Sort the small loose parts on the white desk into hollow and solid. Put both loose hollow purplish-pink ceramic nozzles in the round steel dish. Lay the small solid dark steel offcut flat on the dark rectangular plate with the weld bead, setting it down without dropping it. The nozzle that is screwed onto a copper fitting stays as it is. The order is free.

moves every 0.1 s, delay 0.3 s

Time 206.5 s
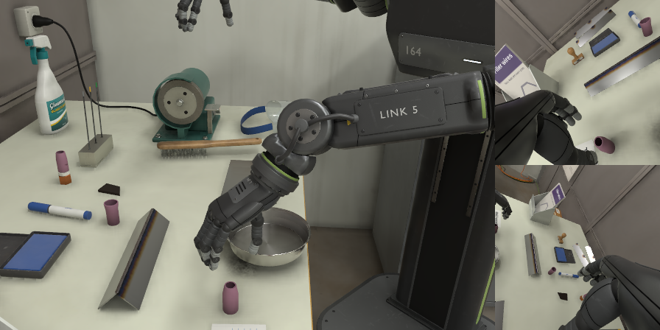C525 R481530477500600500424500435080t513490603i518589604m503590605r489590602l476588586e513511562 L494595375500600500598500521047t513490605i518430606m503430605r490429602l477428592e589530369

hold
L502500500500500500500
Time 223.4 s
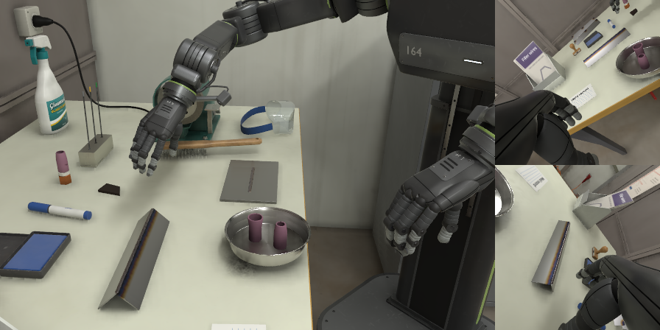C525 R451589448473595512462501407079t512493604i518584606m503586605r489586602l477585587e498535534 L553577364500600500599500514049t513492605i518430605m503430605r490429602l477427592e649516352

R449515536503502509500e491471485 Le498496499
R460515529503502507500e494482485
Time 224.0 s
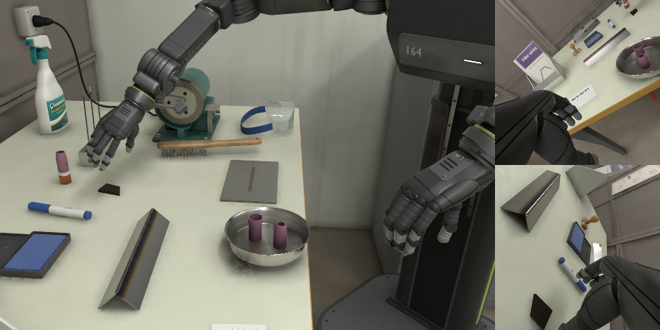C525 R428595462462591517460500408079t512493604i518584606m503586605r489586602l477585587e494521530 L553577364500600500599500514049t513492605i518430605m503430605r490429602l477427592e648515352

R500500501
hold
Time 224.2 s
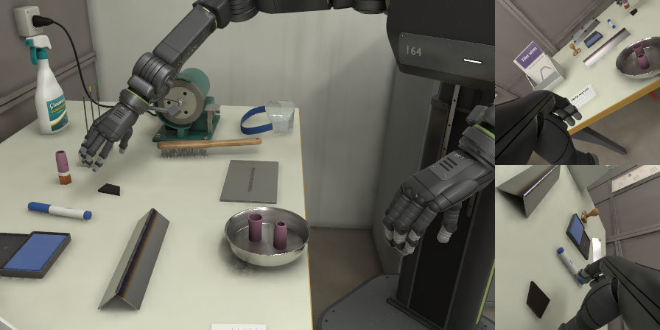C525 R425597465460590517460500408079t512493604i518584606m503586605r489586602l477585587e494521528 L553577364500600500599500514049t513492605i518430605m503430605r490429602l477427592e648515352

hold
hold
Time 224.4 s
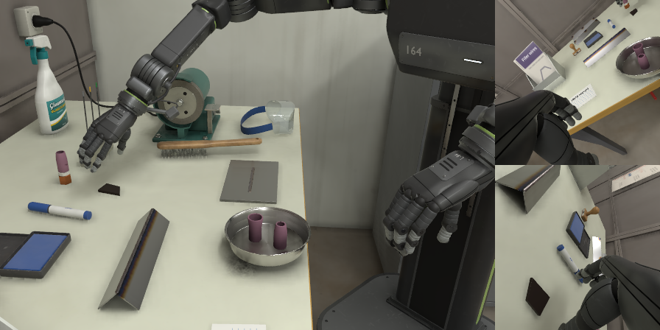C525 R425597465460590517460500408079t512493604i518584606m503586605r489586602l477585587e494521528 L553577364500600500599500514049t513492605i518430605m503430605r490429602l477427592e648515352

hold
R502499500
hold
R502499500
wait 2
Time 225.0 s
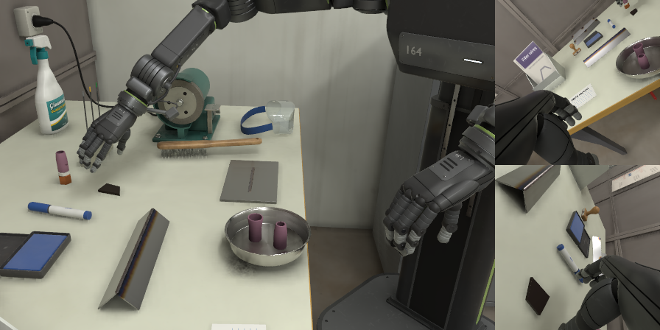C525 R425597465460590517460500408079t512493604i518584606m503586605r489586602l477585587e494521528 L553577364500600500599500514049t513492605i518430605m503430605r490429602l477427592e648515352

hold
Rt500499500i499502499m500495500r500499500
Rt500498500i497503499m500474495r500484500l500494503
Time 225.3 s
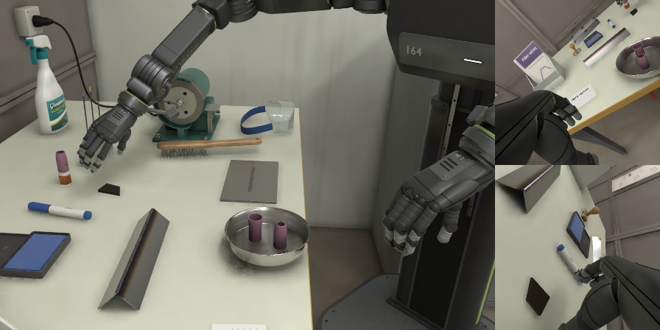C525 R425597465460590517460500408079t512493604i518584606m503586605r489586602l477585587e494521528 L553577364500600500599500514049t513492605i518430605m503430605r490429602l477427592e648515352

Rt500497499i496504498m501456477r501459487l502472503
Rt500497499i496505498m502459462r502452466l506451487
Rm501477467r502466456l505456466
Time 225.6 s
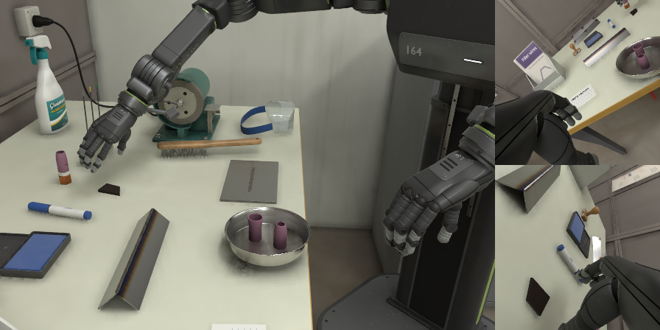C525 R425597465460590517460500408075t512492604i517584606m503577604r489582602l477584588e494521528 L553577364500600500599500514049t513492605i518430605m503430605r490429602l477427592e648515352

Rm500493481r501487466l505477462
Rm501498494l501497474
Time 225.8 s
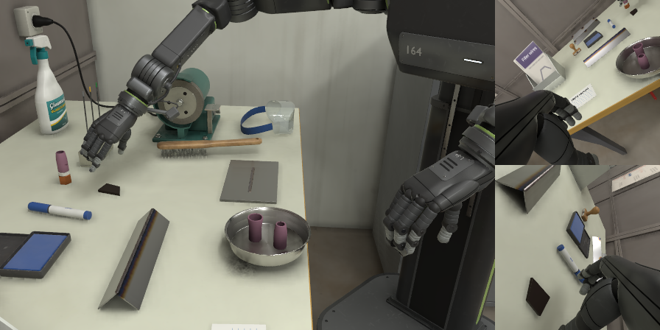C525 R425597465460590517460500408060t512490603i514586605m504540576r491539580l478544585e494521528 L553577364500600500599500514049t513492605i518430605m503430605r490429602l477427592e648515352

Rm500500496r500500496l500500492
R501500500t500507501i500497501r500500499l500501496
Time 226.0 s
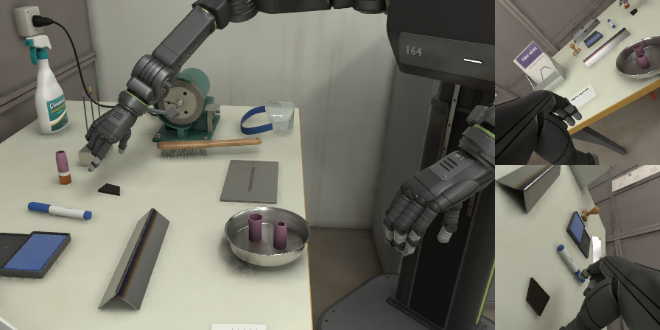C525 R425597465460590517460500408060t512490603i513588604m505537566r491534558l482532557e494521528 L553577364500600500599500514049t513492605i518430605m503430605r490429602l477427592e648515352

R501504500t501510498i500492500l500500498
R501510500t500513494i499488495
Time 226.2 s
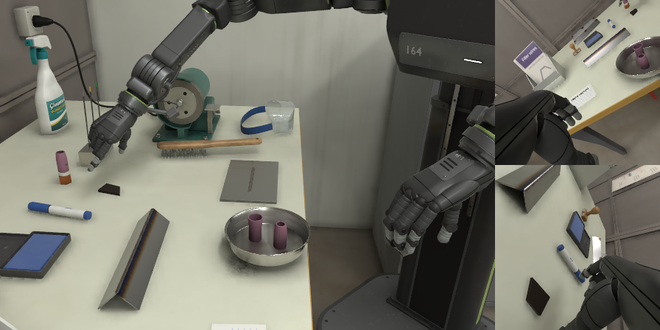C525 R425597465460590517460500408060t512490603i513588604m505536565r491534556l482533552e494521528 L553577364500600500599500514049t513492605i518430605m503430605r490429602l477427592e648515352

R501518500t500513488i500488490
R501526499t500511488i500489487
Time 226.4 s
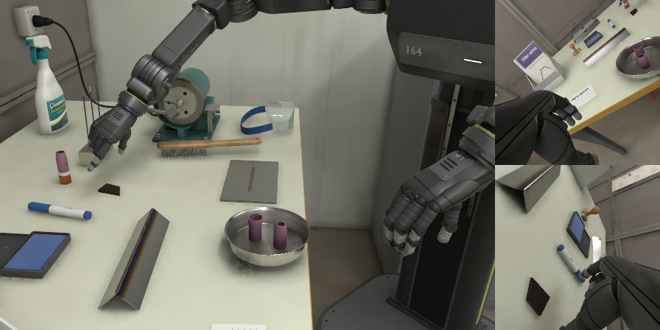C525 R425598465460590517460500408052t513496604i513585605m505537563r491534556l482533551e494521528 L553577364500600500599500514049t513492605i518430605m503430605r490429602l477427592e648515352

R501530499500499500500t500505496i500494495e497511481
R501533500t500503499m500500499r500500499l500500499
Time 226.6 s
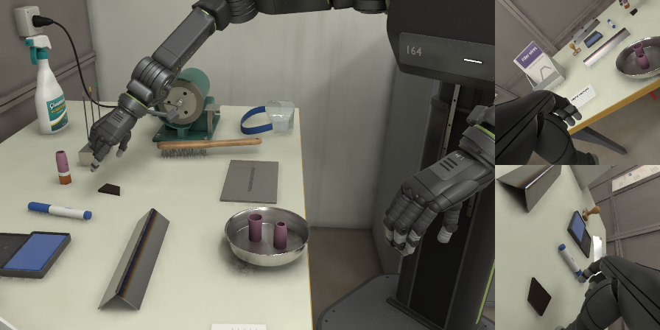C525 R425600465460590517460500408039t513504598i512575600m505537563r491534556l482533550e494522527 L553577364500600500599500514049t513492605i518430605m503430605r490429602l477427592e648515352

R501530500t500500499i500500498r501500500l501500500
R501526501t500502498i500498497r501500500e499513484
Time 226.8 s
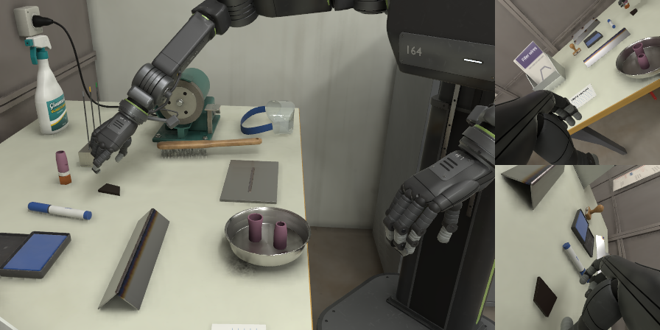C525 R425605464460590517460500408031t513510592i513569593m505537563r491534556l482533550e494524525 L553577364500600500599500514049t513492605i518430605m503430605r490429602l477427592e648515352

R501520500t500502498r500500501e499511485
R501516501t499501499i501500500r499500500
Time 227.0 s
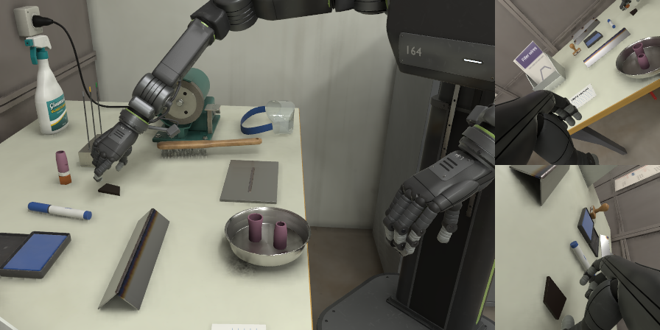C525 R425611464460590517461500408030t513510592i513569593m505537562r492534555l482533550e493526522 L553577364500600500599500514049t513492605i518430605m503430605r490429602l477427592e648515352

R501512500t500507498i501494498m500500498r499500498l500500498
R501509501t500500499i500499500m500500501r500501500l499500500
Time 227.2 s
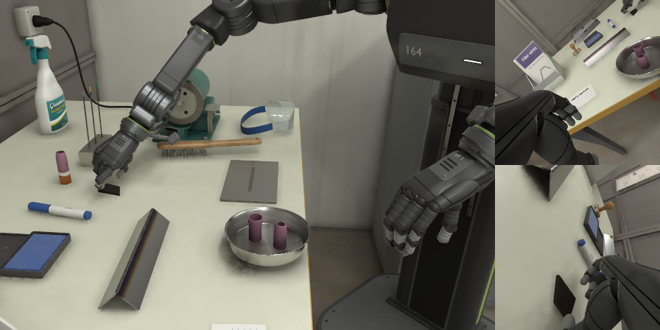C525 R425614464460590517461500408028t513512591i513567592m505537562r492534556l483533550e493528520 L553577364500600500599500514049t513492605i518430605m503430605r490429602l477427592e648515352

R502507500r500500501
R502505500r500500501l500500501
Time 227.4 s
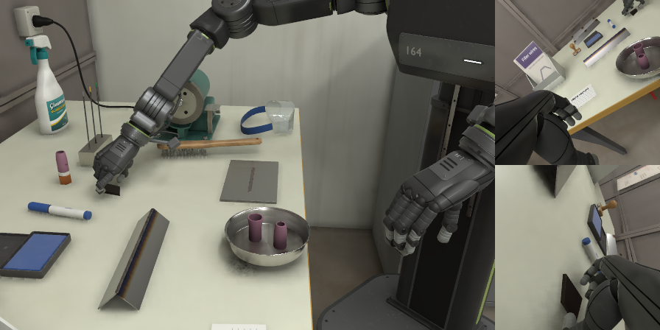C525 R425616464460590517461500408026t513513591i513567592m505537562r491534555l483533550e493529519 L553576364500600500599500514049t513492605i518430605m503430605r490429602l477427592e648515352

R502504501t501499500
Rt501499501i500503501
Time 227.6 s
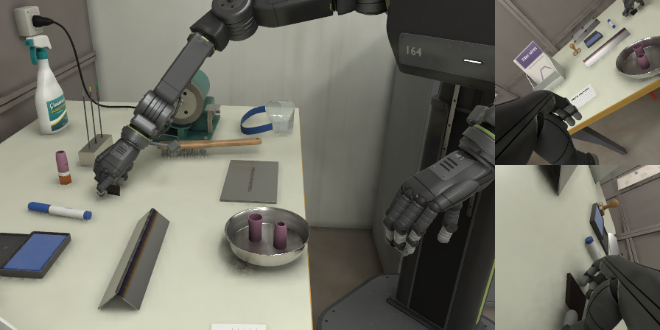C525 R425617464460590517461500408024t513513590i513564591m505537562r492534555l482533550e493530518 L553577364500600500599500514049t513492605i518430605m503430605r490429602l477427592e648515352

hold
hold
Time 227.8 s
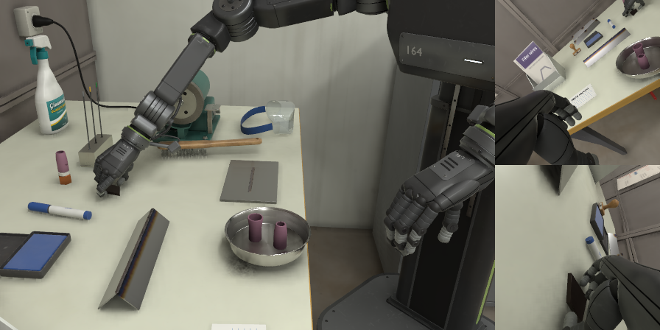C525 R425617464459590517461499408025t513513590i513565591m505537563r492534556l482533550e493530518 L553576364500600500599500514049t513492605i518430605m503430605r490429602l477427592e648515352

Rt501504501i500496501
Rt502504500
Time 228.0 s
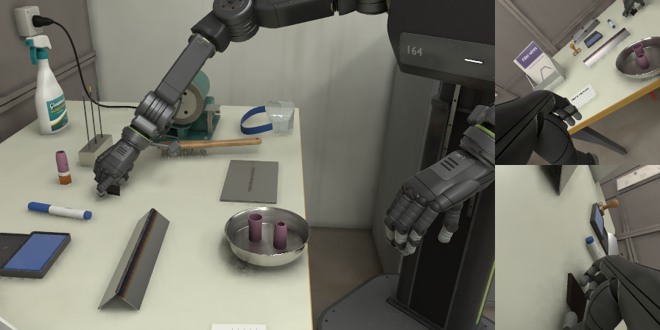C525 R425617464459590517461500408025t512513590i513566591m505537563r492534555l482533550e493530518 L553577364500600500599500514049t513492605i518430605m503430605r490429602l477427592e648515352

hold
Ri501495500
R501505502t501502500
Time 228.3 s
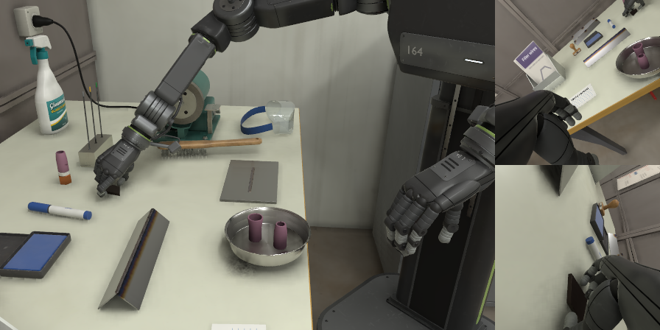C525 R425617464459590517461499408023t512515590i513565591m505537563r492534555l482533550e493530518 L553577364500600500599500514049t513492605i518430605m503430605r490429602l477427592e648515352

Ri501495500
Rt501502501
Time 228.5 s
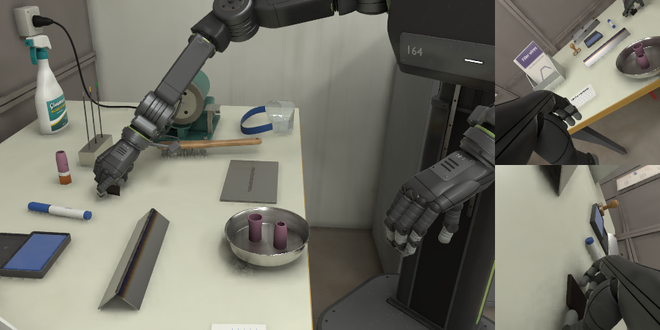C525 R425617464459590516461499408021t513517590i514563591m505537563r492534555l482533550e493530518 L553577364500600500599500514049t513492605i518430605m503430605r490429602l477427592e648515352

Rt501503501i500496501
Rt501503501i500496501
Rt501503501i500496501
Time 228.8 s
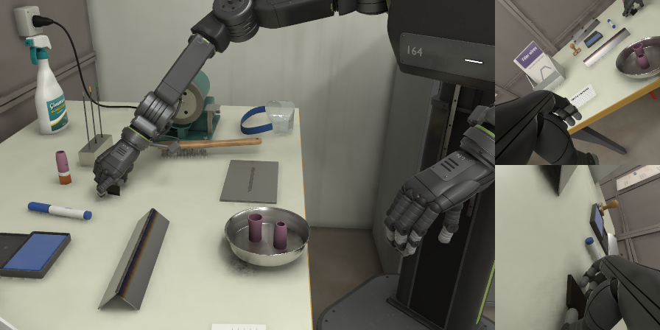C525 R425617464459590516461499408019t513517590i514561591m505537563r492534555l482533550e493531518 L553577364500600500599500514049t513492605i518430605m503430605r490429602l477427592e648515352

Rt502503500
Rt502503500i501495500
Rt501498500
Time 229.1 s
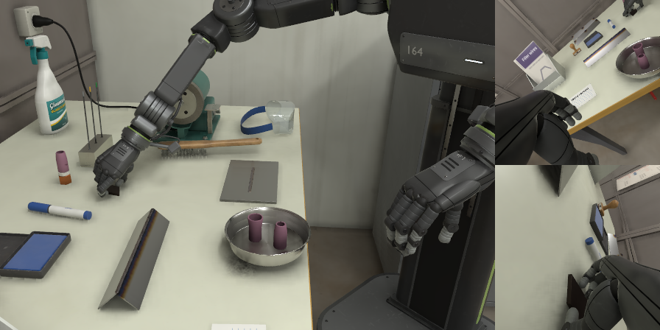C525 R425617464459590516461499408017t513519590i514560591m505537563r492534555l482533550e493531518 L553577364500600500599500514049t513492605i518430605m503430605r490429602l477427592e648515352

Rt501501500i501497500m500500499
Rt501508498i501492497m500500497r500500498l500500498
Rt502514496i502487495l501500498
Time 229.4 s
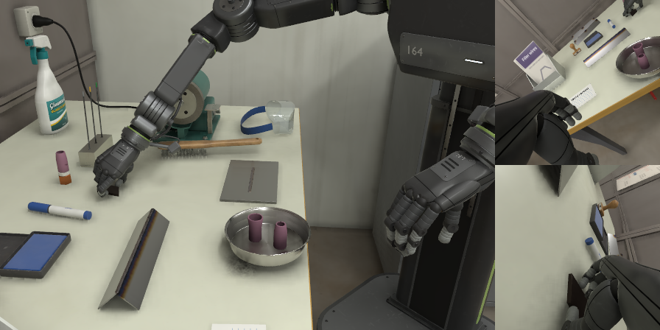C525 R425617463459590516461499408016t513519590i514559591m505537563r492534555l482533550e493531518 L553577364500600500599500514049t513492605i518430605m503430605r490429602l477427592e648515352

R502501503t502515495i502486494m500500497r500500497
R501496503i503485494m501500497l501500498
R501492503r500500498
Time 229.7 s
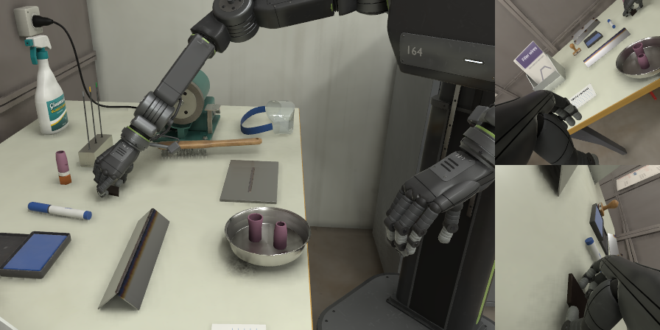C525 R425617464459590516461499408015t513520590i514559590m505537560r492534554l482533549e493531518 L553577364500600500599500514049t513492605i518430605m503430605r490429602l477427592e648515352

R501488502m500500497r500500498l500500498
R502483501t501511496i501489496r500500498l500500498
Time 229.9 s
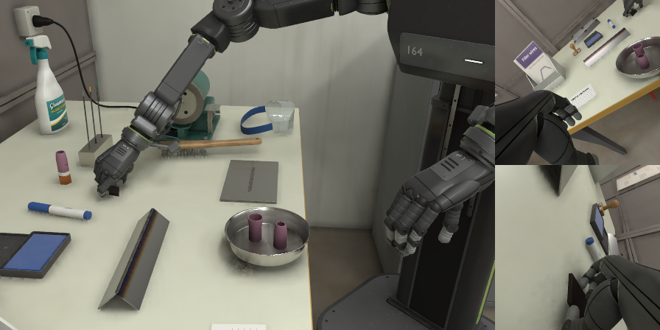C525 R425617464460590517461500408015t513520590i514559590m505537559r492534553l483533548e493530518 L553577364500600500599500514049t513492605i518430605m503430605r490429602l477427592e648515352

R502478500t501507497i500494498m500500497r500500498
R502475500i500493498r500500498l500501498
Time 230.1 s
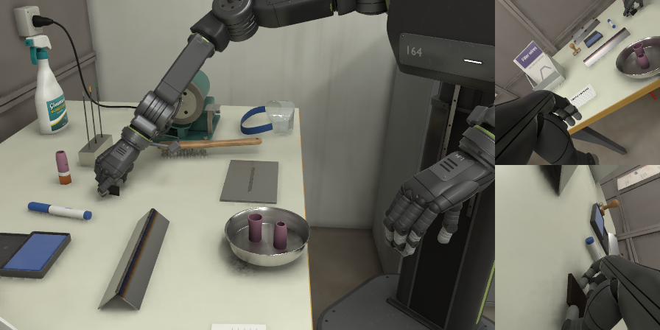C525 R425616464460590517461500408015t513520591i515559591m506537557r492533552l482533547e493529519 L553577364500600500599500514049t513492605i518430605m503430605r490429602l477427592e648515352

R502474500t501509497i501491497m500500498r500500498
R502478500t501511496i501489496m500501498r500501498l500501498
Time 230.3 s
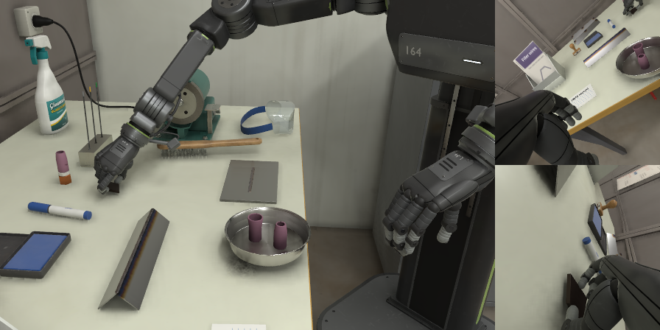C525 R425613464459590517461500408015t514520591i515559591m505537556r492533550l482533545e493527520 L553576364500600500599500514049t513492605i518430605m503430605r490429602l477427592e648515352

Rt501512496i502488495
Rt501514495i502486494l500501499
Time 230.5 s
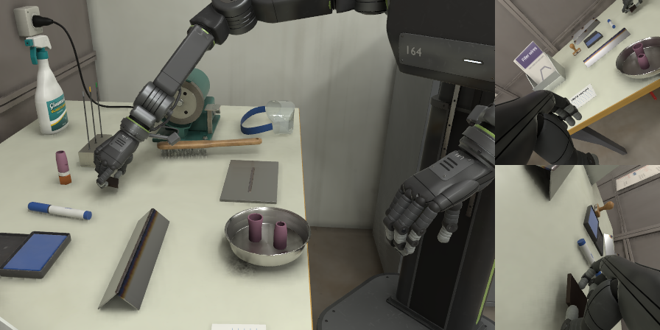C525 R425610464459590517461500408015t514520590i514559591m505537555r492533550l482534545e493524522 L553576364500600500599500514049t513492605i518430605m503430605r490429602l477427592e648515352

Rt501516494i503485493r500501499
hold
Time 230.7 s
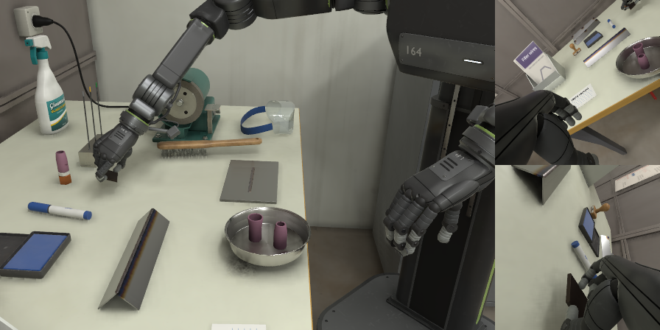C525 R425606464459590517461500408015t514520590i514559591m505538553r492534548l482534544e493522523 L553577364500600500599500514049t513492605i518430605m503430605r490429602l477427592e648515352

Rt502517493i503484493
Rr499501499
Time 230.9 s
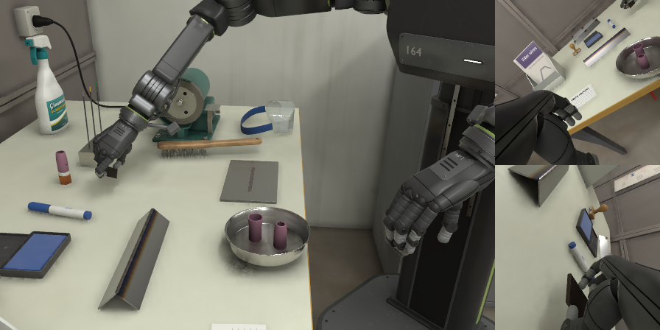C525 R425606464460590517461500408015t514520591i514558591m505538553r492534548l482535543e493522523 L553576364500600500599500514049t513492605i518430605m503430605r490429602l477427592e648515352

R507497500
R516494499500499499500
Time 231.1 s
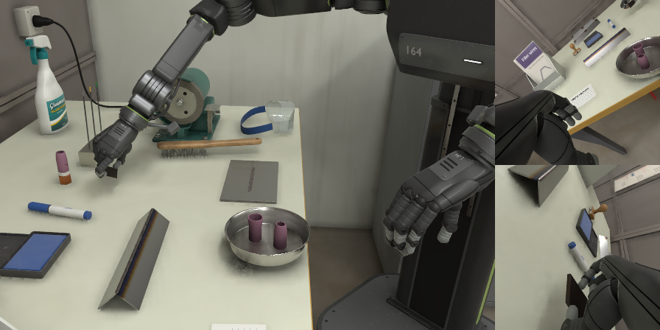C525 R425606464460590517461500408015t514520591i515559591m505538553r492535547l482535543e493522523 L553577364500600500599500514049t513492605i518430605m503430605r490429602l477427592e648515352

R532492498500497498500
R549488497499495497500
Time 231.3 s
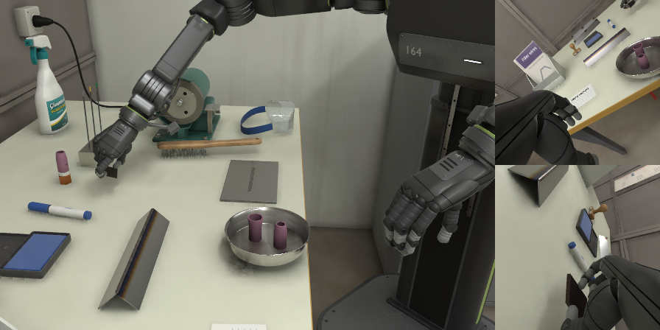C525 R425605464460590517461500408015t514520591i514558592m505538553r491535547l482535543e493522523 L553577364500600500599500514049t513492605i518430605m503430605r490429602l477427592e648515352

R564487496499494497500
R573488496499493497500
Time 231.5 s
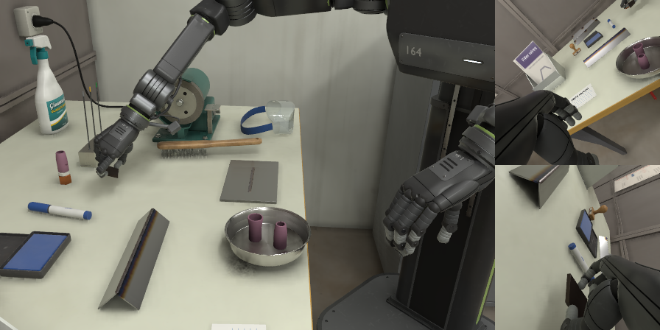C525 R428605464460590517462500408015t514520591i514558592m505538553r491536547l482535543e493522526 L553577364500600500599500514049t513492605i518430605m503430605r490429602l477427592e648515352

R577491495499493496500
R579494495499492496500
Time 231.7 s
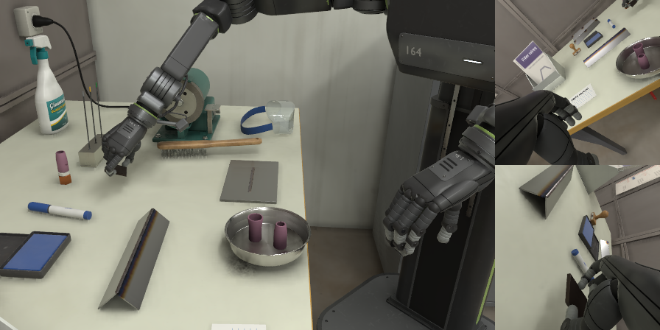C525 R437603463461591515465500406015t514520591i514558592m505538553r491536547l482535543e495521532 L553577364500600500599500514049t513492605i518430605m503430605r490429602l477427592e648515352

R579498495499492495500
R579503495499492495500
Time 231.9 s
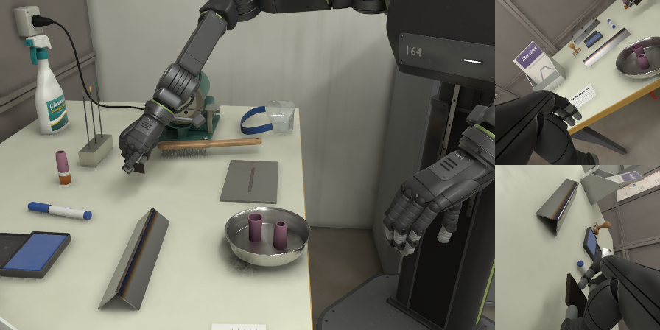C525 R448601462461591513468500405015t514520591i514558592m505538553r491536547l482535543e497521538 L553576364500600500599500514049t513492605i518430605m503430605r490429602l477427592e648515352

R578508495499492495500
R577515495499492495500
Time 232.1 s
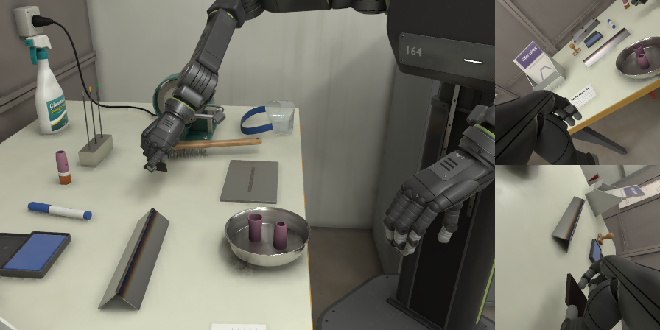C525 R457601462462592512471500404015t514520591i514558592m505538553r491536547l482535543e499521542 L553577364500600500599500514049t513492605i518430605m503430605r490429602l477427592e648515352

R568519496499493496500e506522505
R553522496499495497500e511536507
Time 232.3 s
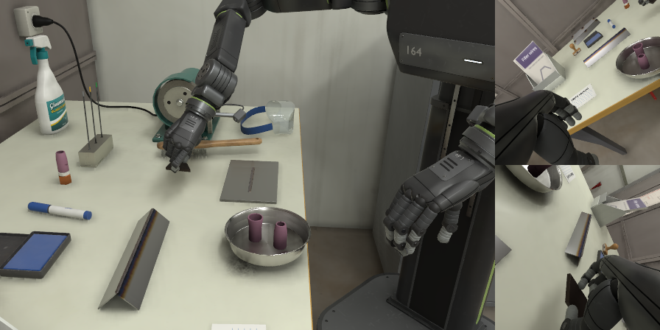C525 R472601461464593509476500403015t514520591i514558592m505538553r491536547l482535543e500522544 L553577364500600500599500514049t513492605i518430605m503430605r490429602l477427592e648515352

R538523498499496498500e519547512
R524523500e523549513
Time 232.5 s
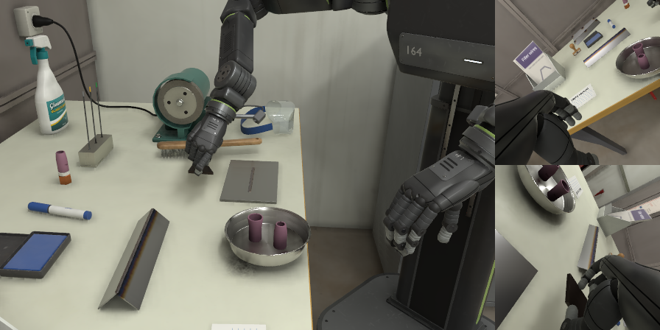C525 R481603460465594508479500402015t514520591i514558592m505538553r491536547l482535543e501525545 L553577364500600500599500514049t513492605i518430605m503430605r490429602l477427592e648515352

R513523502e524545512
R506520502e521536508
